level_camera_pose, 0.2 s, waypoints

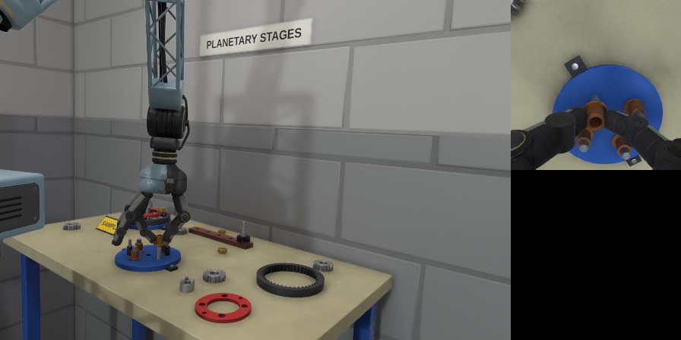R -223 271 905, -4 100 -2, -94 -4 -33, 13, tips 0 -20 175, 30 98 176, 0 17 177, -30 95 176. Base. Camera 348, 1 11 99, 100 -5 0
R444568476496600498406496467013t500500500i500500500m500500500r500500500 B500500500

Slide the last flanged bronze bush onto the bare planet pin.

R444569476497600499406496467000t500512495m500480492
